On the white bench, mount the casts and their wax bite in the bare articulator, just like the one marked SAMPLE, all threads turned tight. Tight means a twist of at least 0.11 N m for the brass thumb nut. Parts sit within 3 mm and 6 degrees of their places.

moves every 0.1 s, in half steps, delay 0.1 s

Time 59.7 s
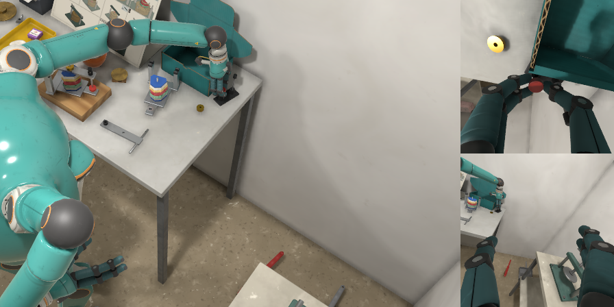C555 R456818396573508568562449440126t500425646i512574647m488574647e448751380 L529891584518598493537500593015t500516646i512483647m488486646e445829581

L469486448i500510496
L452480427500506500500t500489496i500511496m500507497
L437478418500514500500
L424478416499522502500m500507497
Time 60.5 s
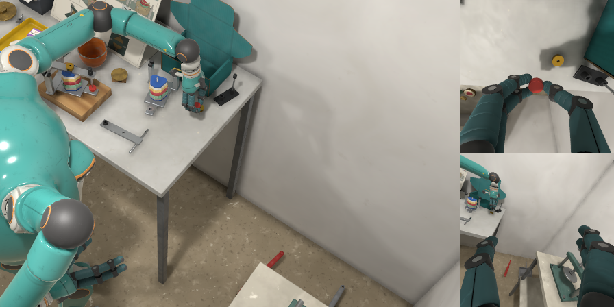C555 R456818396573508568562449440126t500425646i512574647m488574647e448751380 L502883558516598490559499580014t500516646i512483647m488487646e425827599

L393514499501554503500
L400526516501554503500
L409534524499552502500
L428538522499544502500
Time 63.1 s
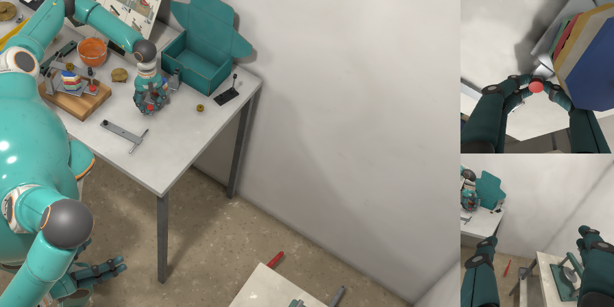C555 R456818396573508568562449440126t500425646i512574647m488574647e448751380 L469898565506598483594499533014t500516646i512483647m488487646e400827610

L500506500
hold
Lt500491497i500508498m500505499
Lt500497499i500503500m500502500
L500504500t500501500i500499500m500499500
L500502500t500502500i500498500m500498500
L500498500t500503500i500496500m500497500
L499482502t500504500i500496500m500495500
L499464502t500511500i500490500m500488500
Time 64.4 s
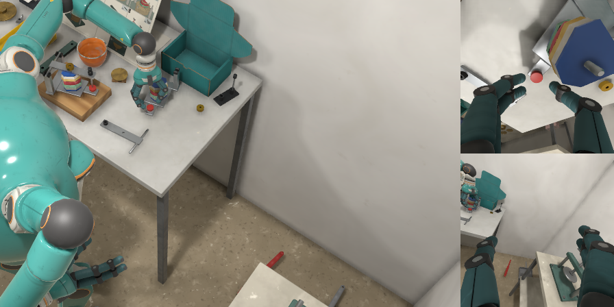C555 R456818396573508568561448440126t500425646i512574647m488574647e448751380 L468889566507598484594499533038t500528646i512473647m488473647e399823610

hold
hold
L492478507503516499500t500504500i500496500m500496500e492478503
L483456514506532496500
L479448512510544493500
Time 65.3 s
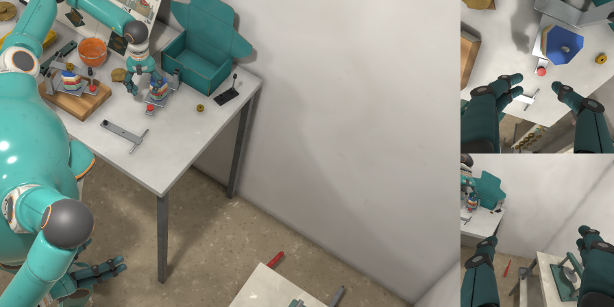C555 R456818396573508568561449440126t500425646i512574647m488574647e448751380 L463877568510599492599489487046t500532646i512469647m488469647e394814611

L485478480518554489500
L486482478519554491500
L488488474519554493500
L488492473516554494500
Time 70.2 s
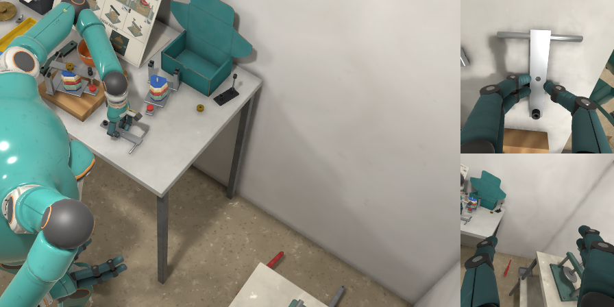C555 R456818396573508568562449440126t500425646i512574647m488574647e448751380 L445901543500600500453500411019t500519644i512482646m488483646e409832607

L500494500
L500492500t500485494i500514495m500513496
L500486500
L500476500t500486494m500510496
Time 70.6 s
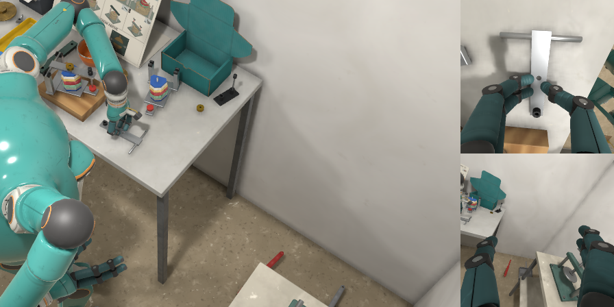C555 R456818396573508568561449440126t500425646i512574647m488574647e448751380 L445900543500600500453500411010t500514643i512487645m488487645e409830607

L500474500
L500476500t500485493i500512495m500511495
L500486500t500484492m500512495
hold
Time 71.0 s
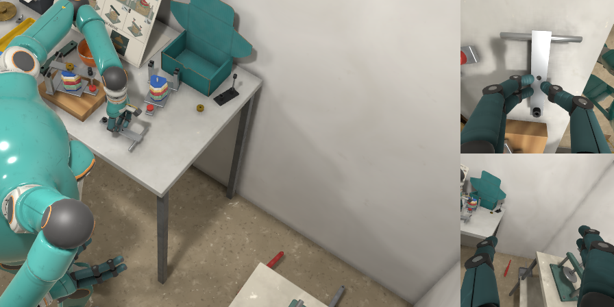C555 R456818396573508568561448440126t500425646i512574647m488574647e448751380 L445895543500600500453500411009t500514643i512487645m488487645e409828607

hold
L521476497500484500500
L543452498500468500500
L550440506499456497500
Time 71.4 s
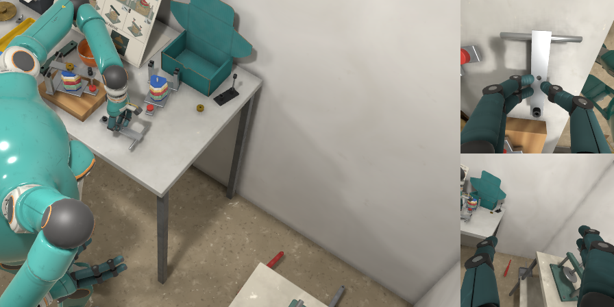C555 R456818396573508568561448440126t500425646i512574647m488574647e448751380 L448891543500600500461500408009t500514643i512487645m488487645e412826606

L545438516498446499500
L535440529500442500500
L525446536500442500500
L519454540500444500500
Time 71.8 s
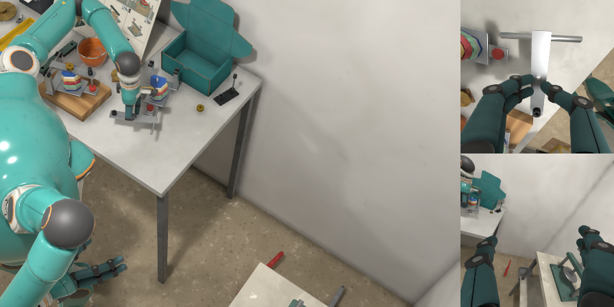C555 R456818396573508568561449440126t500425646i512574647m488574647e448751380 L457878547500600500499500400009t500514643i512487645m488487645e412820606

L515458544500444500500
L513462548501442498500
L512468550501442498500e472470507
L511474552500442500500
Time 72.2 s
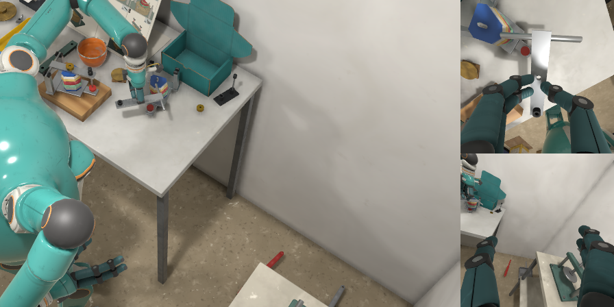C555 R456818396573508568561449440126t500425646i512574647m488574647e448751380 L461870557501600500541500409009t500514643i512487645m488487645e406814608

L511480553500444500500
L512486554500444500500
L517494554501442498500
L523504555501442498500
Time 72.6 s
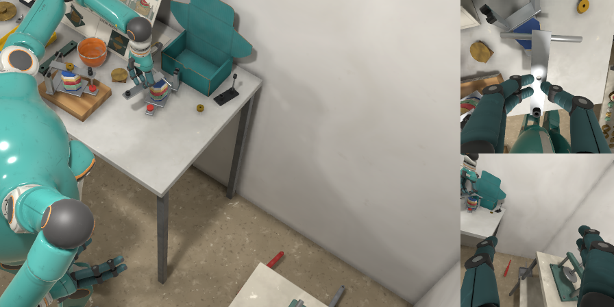C555 R456818396573508568561449440126t500425646i512574647m488574647e448751380 L464866568500600500576500435009t500514643i512487645m488487645e401811609

L528516553500446500500
L533526544500456500500
L532528530502466501500
L521518516502482501500
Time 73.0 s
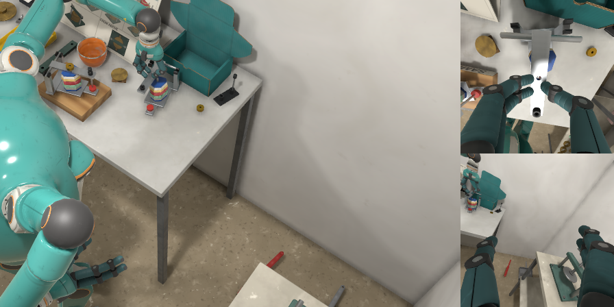C555 R456818396573508568562449440126t500425646i512574647m488574647e448751380 L470870578500600501594500467009t500514643i512487645m488487645e403814609

hold
L500500500501500498500
hold
hold
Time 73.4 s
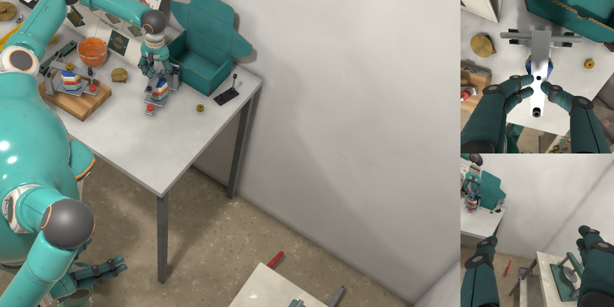C555 R456818396573508568561449440126t500425646i512574647m488574647e448751380 L472872580500600501596500472009t500514643i512487645m488487645e404814609

L500500500
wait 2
L502504501
L504508502
L503510499
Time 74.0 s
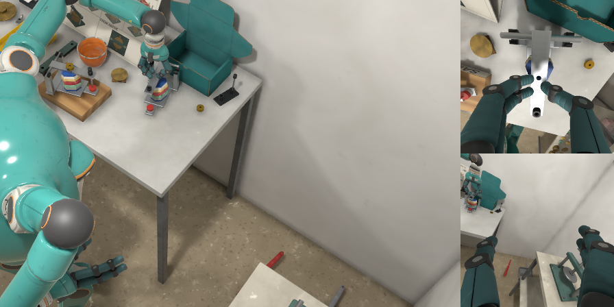C555 R456818396573508568561449440126t500425646i512574647m488574647e448751380 L472872580500600501596500471009t500514643i512487645m488487645e404815609

L501510498
L500510500
L500510500
L500506500499498502500
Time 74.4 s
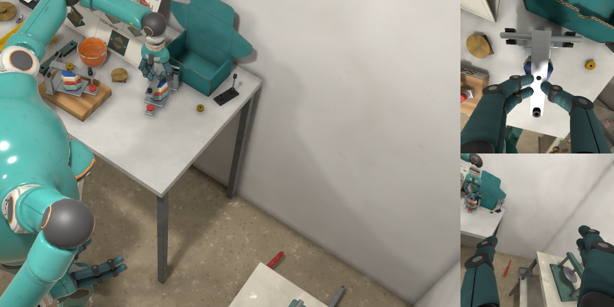C555 R456818396573508568561449440126t500425646i512574647m488574647e448751380 L472874580500600501596500471009t500514643i512487645m488487645e404816609

hold
L500500500500500500500
hold
hold
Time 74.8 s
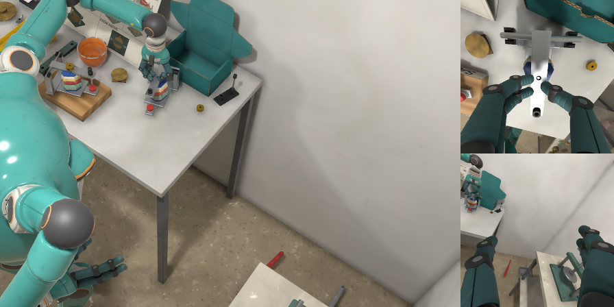C555 R456818396573508568561449440126t500425646i512574647m488574647e448751380 L472875580500600501596501472009t500514643i512487645m488487645e404816609

L500506500
L500512500
L498516499
L500514500
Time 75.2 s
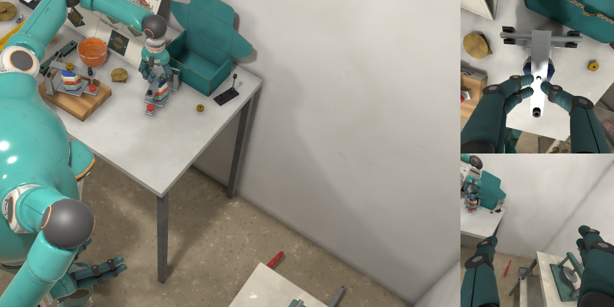C555 R456818396573508568562449440126t500425646i512574647m488574647e448751380 L472877580499600501596501472009t500514643i512487645m488487645e404817609

L500510500
hold
hold
hold
L500502500t500491495i500506497m500506497
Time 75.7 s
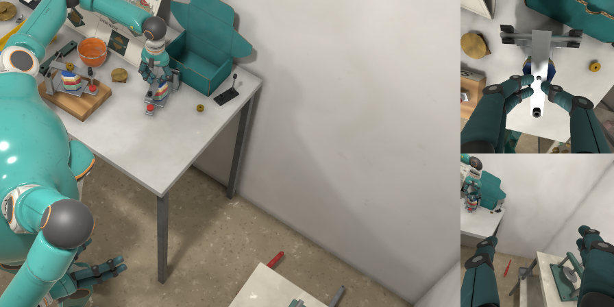C555 R456818396573508568562449440126t500425646i512574647m488574647e448751380 L472878580500600501596501472009t500514643i512487645m488487645e404817609

Lt500505500i500493500m500493500
L500498500t500515502i500485502m500485502
L500480500t500518503i500483502m500483502
L500464500t500518503m500487502
L500458500t500507501i500494501m500494501
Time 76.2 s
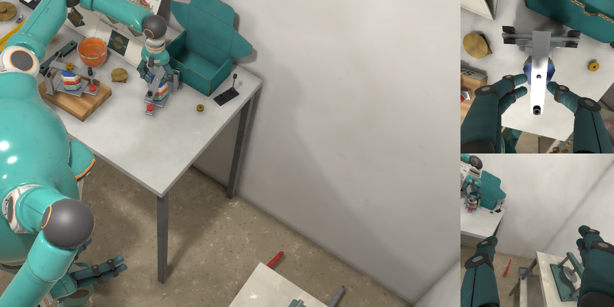C555 R456818396573508568561449440126t500425646i512574647m488574647e448751380 L472874580500600501596501472040t500530646i512472646m488472646e404816609

L500464500t500501500i500498500
L500478500
L500492500
Lt500499500
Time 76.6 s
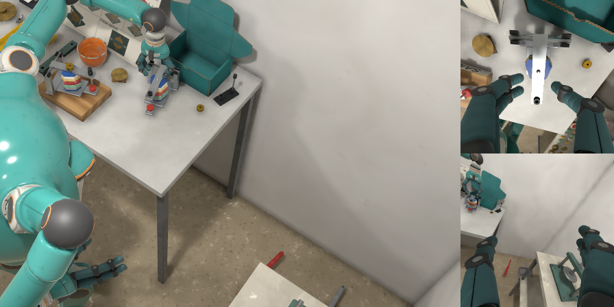C555 R456818396573508568562449440126t500425646i512574647m488574647e448751380 L472869580500600501596501472043t500531646i512471647m488470647e404814609

hold
L504500500498498499500
L525502494498490499500
L550508488500480500500
L572524483500468500500e569516475
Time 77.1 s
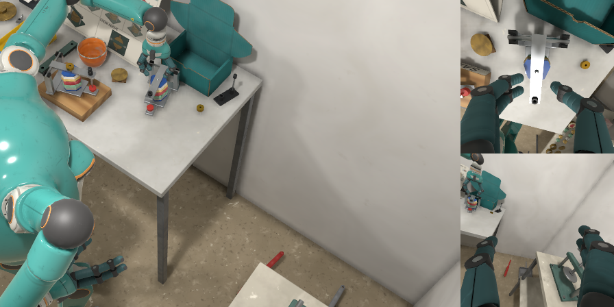C555 R456818396573508568561448440126t500425646i512574647m488574647e448751380 L476870579500600500597500477043t500530646i512471647m488470647e409816607

L583538479500458500500
L586552476498454499500
L585558478499454497500
L583560483501460498500
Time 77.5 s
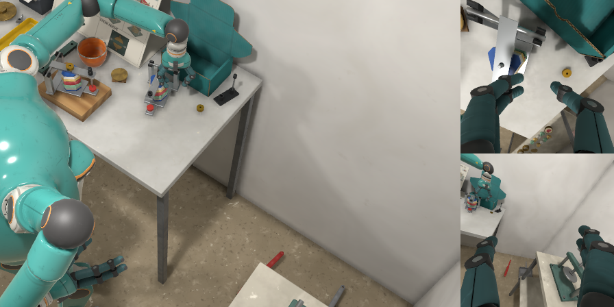C555 R456818396573508568562449440126t500425646i512574647m488574647e448751380 L493879574499600499600501508043t500530646i512471647m488470647e426822599

L578558488501468498500
L565546493501480498500
L547532498501492498500
L526516501
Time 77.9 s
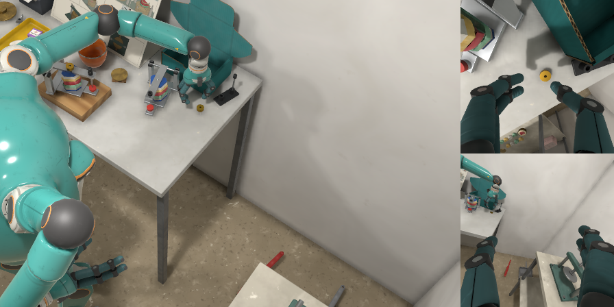C555 R456818396573508568562449440126t500425646i512574647m488574647e448751380 L509890572500600499596500528043t500530646i512471647m488470647e438828589

hold
L502502501
hold
hold
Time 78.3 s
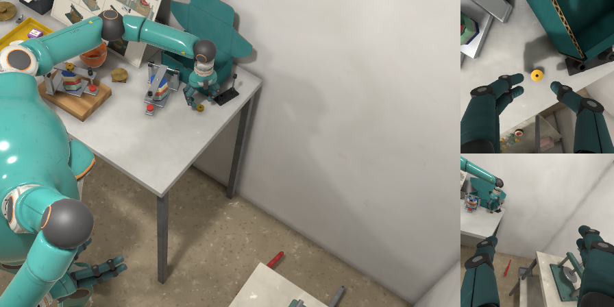C555 R456818396573508568561448440126t500425646i512574647m488574647e448751380 L511891572500600500596500528043t500530646i512471647m488470647e438828588

hold
L499518502t500496500i500504500m500505500
L500534504t500496499i500502499m500503499
L500538504t500489497i500508498m500509498
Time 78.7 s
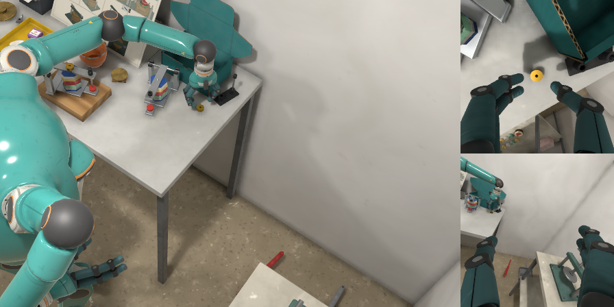C555 R456818396573508568561449440126t500425646i512574647m488574647e448751380 L511894572500600500596500528040t500529646i512472646m488472647e438830587

L501532503t500497500i500502500m500503500
L500530500t500491498i500507499m500508499
L500526500t500503502i500500502m500499501
L500516500t500503501i500499501
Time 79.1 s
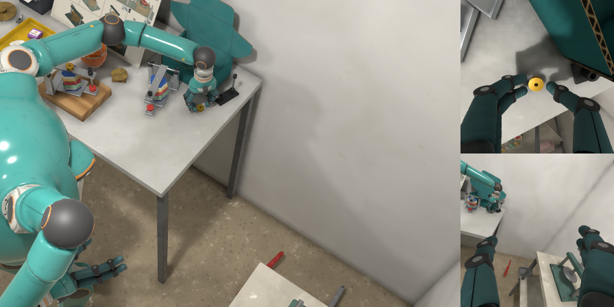C555 R456818396573508568562449440126t500425646i512574647m488574647e448751380 L511901573500600500596500528026t500521644i512477646m488478646e439833587

Li500498501
Li500498501m500497501
Li500497501m500496501
Lt500496500i500502501m500502501
Li500504501m500503501
Lt500495500
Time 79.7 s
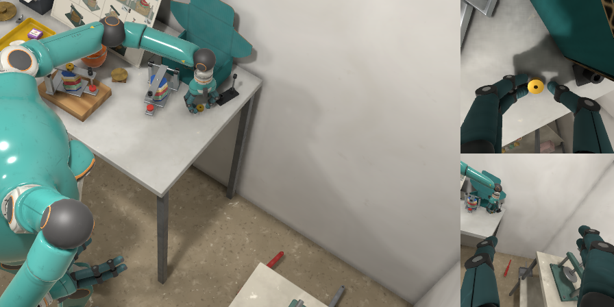C555 R456818396573508568562449440126t500425646i512574647m488574647e448751380 L511902573500600500596500528028t500524645i512478646m488479646e439833586

L500506500t500495500i500505500m500504500
Lt500495500i500505500m500505500
Lt500495500i500505500m500505500
Lt500501500i500505500m500501500
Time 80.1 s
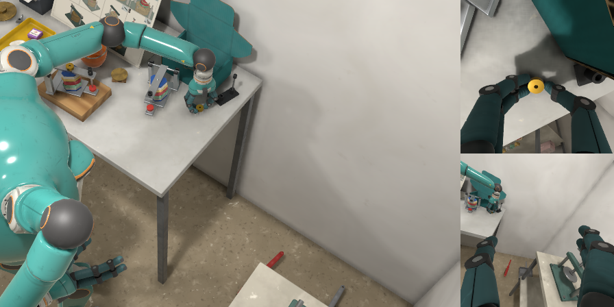C555 R456818396573508568562449440126t500425646i512574647m488574647e448751380 L511901572500600499596500528020t500519646i512482647m488481647e439833586

Lt500497499i500502499m500503499
Lt500490496i500507497m500507497
Lt500484493i500510496m500511496
L500504500t500483493i500511496m500512496
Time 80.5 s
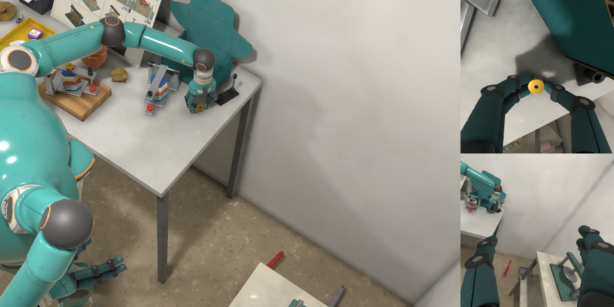C555 R456818396573508568562449440126t500425646i512574647m488574647e448751380 L511902572500600500596500528017t500518645i512483646m488483646e439833587

L500492500t500485494
L500480500
L502470501
L500472500
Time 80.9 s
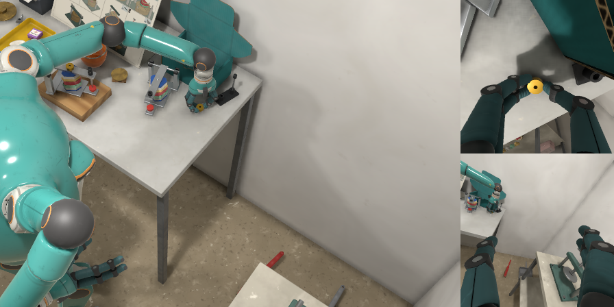C555 R456818396573508568561449440126t500425646i512574647m488574647e448751380 L511899572500600500596500528016t500516645i512484646m488483646e439831587

L498482499
hold
L500500500500498500500
hold
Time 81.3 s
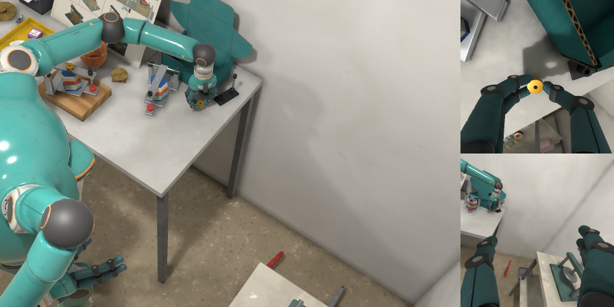C555 R456818396573508568561448440126t500425646i512574647m488574647e448751380 L511896572500600500596500528016t500516645i512484646m488483646e438830588

hold
L472482509500496500500
L442462515500492500500
L418442520500484500500
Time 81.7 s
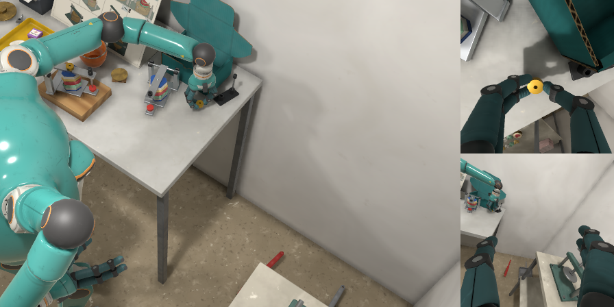C555 R456818396573508568562449440126t500425646i512574647m488574647e448751380 L507893574501600500595499530016t500516645i512484646m488483646e433828593

L406432518499478502500
L402426516497474501500
L403432515497474501500
L415450516499480502500
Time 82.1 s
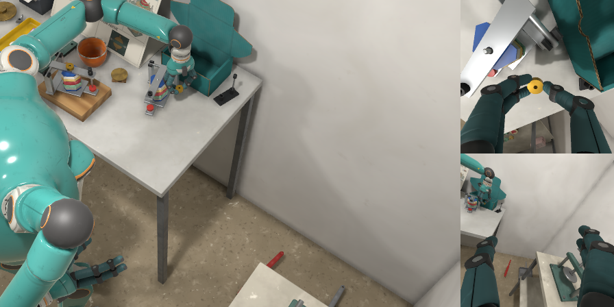C555 R456818396573508568561449440126t500425646i512574647m488574647e448751380 L487879577501600500589499546016t500516645i512484646m488483646e415819605

L434470514499490502500
L464488507499496502500
hold
L500502500
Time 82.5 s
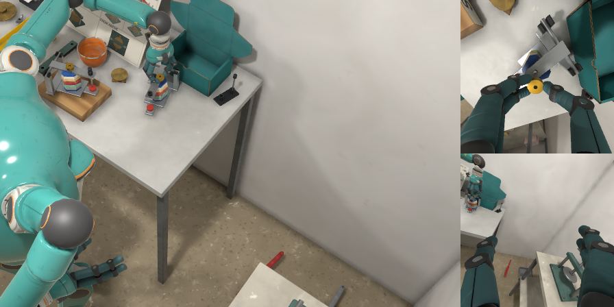C555 R456818396573508568561449440126t500425646i512574647m488574647e448751380 L476873580500600500586500552016t500516645i512484646m488483646e407816608

hold
hold
hold
hold
L495504511
